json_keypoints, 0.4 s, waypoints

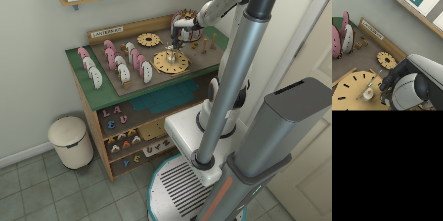R 562 -115 979, 8 4 -100, 98 15 9, 2, tips 21 56 176, 35 77 178, 8 80 177, -14 60 80, -31 59 73. Base. Camera -336 526 1699, 55 -37 -75, -49 -87 7
{"arm": {"points": [552.4, -119.6, 1098.2, 551.7, -116.5, 977.7, 572.9, -113.2, 979.6], "thumb": [21.1, 55.6, 175.9], "index": [34.7, 76.8, 178.1], "middle": [8.0, 80.0, 177.4], "ring": [-14.2, 60.2, 80.0], "little": [-30.9, 59.2, 72.6]}, "base": [0.0, 0.0, 0.000]}

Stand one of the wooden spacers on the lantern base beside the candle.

{"arm": {"points": [551.8, -119.2, 1092.7, 552.3, -116.2, 972.3, 572.0, -113.1, 974.2], "thumb": [23.1, 67.9, 171.4], "index": [31.9, 70.2, 175.3], "middle": [8.7, 73.7, 174.1], "ring": [-14.4, 60.6, 79.7], "little": [-30.4, 59.2, 72.6]}, "base": [0.1, -0.1, 0.000]}
